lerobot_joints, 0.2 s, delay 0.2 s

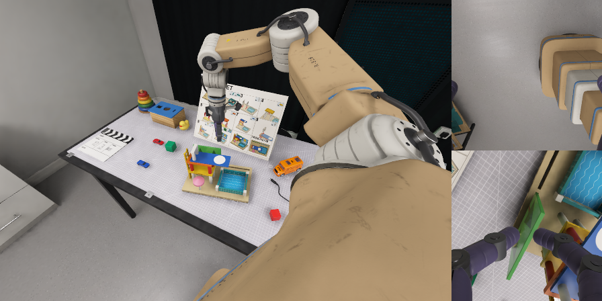R joints 113 47 -126 77 -73 18 -22, 434 -446 929, 0 0 -100, -77 64 0, 12, tips 0 -15 146, 0 14 146. L joints 146 31 -136 86 -84 45 -142, 404 356 1135, 0 0 -100, 0 -100 0, 126, tips 0 75 146, 0 -74 147. Torso joints 503. Base. Head -50 45. Camera 74 -63 1375, 45 -54 -71, -77 -64 0
{"right_j1.pos": 112.5, "right_j2.pos": 47.0, "right_j3.pos": -126.5, "right_j4.pos": 77.4, "right_j5.pos": -72.8, "right_j6.pos": 18.5, "right_j7.pos": -21.7, "right_grip.pos": 9, "right_thumb_x.pos": 0.0, "right_thumb_y.pos": -14.8, "right_thumb_z.pos": 145.8, "right_index_x.pos": 0.0, "right_index_y.pos": 13.7, "right_index_z.pos": 146.2, "left_j1.pos": 145.6, "left_j2.pos": 30.6, "left_j3.pos": -136.0, "left_j4.pos": 85.6, "left_j5.pos": -83.7, "left_j6.pos": 45.0, "left_j7.pos": -141.6, "left_grip.pos": 100, "left_thumb_x.pos": 0.0, "left_thumb_y.pos": 74.6, "left_thumb_z.pos": 146.0, "left_index_x.pos": 0.0, "left_index_y.pos": -74.0, "left_index_z.pos": 146.6, "t1.pos": 503.4, "forward.pos": 0.0, "left.pos": 0.0, "turn_left.pos": 0.0, "pan.pos": -49.9, "tilt.pos": 44.9}

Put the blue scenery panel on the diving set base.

{"right_j1.pos": 113.1, "right_j2.pos": 47.9, "right_j3.pos": -126.3, "right_j4.pos": 78.9, "right_j5.pos": -73.0, "right_j6.pos": 17.8, "right_j7.pos": -21.2, "right_grip.pos": 10, "right_thumb_x.pos": 0.0, "right_thumb_y.pos": -14.4, "right_thumb_z.pos": 145.9, "right_index_x.pos": 0.0, "right_index_y.pos": 14.0, "right_index_z.pos": 146.3, "left_j1.pos": 146.4, "left_j2.pos": 31.4, "left_j3.pos": -135.5, "left_j4.pos": 87.0, "left_j5.pos": -83.9, "left_j6.pos": 44.7, "left_j7.pos": -140.8, "left_grip.pos": 100, "left_thumb_x.pos": 0.0, "left_thumb_y.pos": 74.6, "left_thumb_z.pos": 146.0, "left_index_x.pos": 0.0, "left_index_y.pos": -74.0, "left_index_z.pos": 146.6, "t1.pos": 503.5, "forward.pos": -28.7, "left.pos": -3.4, "turn_left.pos": -1.9, "pan.pos": -49.8, "tilt.pos": 44.9}
